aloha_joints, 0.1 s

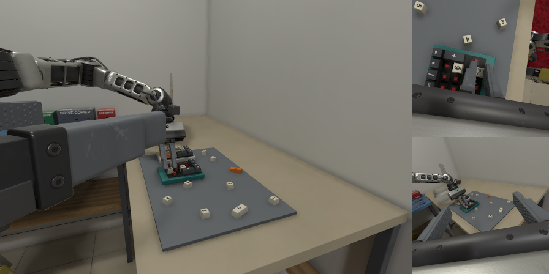R joints 15 18 16 138 -92 80 -21, 374 -127 265, 44 89 -7, 90 -45 0, 110. L joints 101 79 -116 108 -62 53 -59, 410 276 51, 16 -55 -82, -96 -27 0, 14. Torso joints 339. Camera 449 -286 299, 10 95 -28, 99 -10 2
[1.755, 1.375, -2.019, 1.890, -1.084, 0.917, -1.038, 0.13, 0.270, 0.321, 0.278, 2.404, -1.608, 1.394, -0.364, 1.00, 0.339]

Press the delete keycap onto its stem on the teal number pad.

[1.756, 1.375, -2.018, 1.889, -1.083, 0.918, -1.038, 0.28, 0.268, 0.321, 0.278, 2.403, -1.609, 1.393, -0.366, 1.00, 0.339]
